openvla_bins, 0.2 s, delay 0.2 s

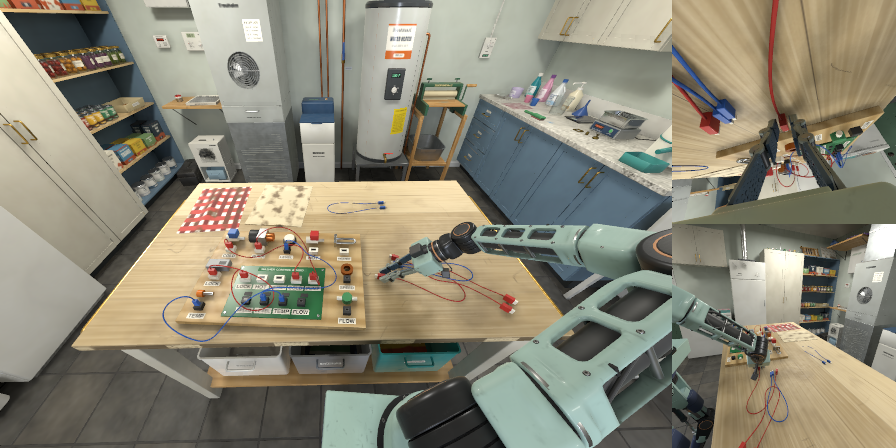R 172 172 767, -67 48 56, -13 67 -73, 21. Base. Camera 675, 0 -74 -68

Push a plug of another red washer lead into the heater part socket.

128 128 128 128 128 128 0 128 128 128
